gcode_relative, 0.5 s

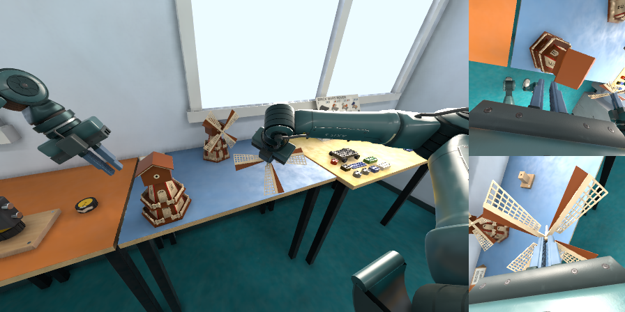R 486 -314 181, 53 -32 -79, -79 -52 -31, 6. L 545 128 220, 1 -40 -92, 9 -91 40, 12. Base. Camera 113 -34 449, 80 -33 -50, -38 -92 0

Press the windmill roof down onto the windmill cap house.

T1 G91 G1 X-24.2 Y69.1 Z-1.2 A-12.6 B-10.2 C12.8 S0.4
T2 G91 G1 X37.9 Y-56.5 Z11.9 A-5.8 B-1.4 C-3.4 S12.3
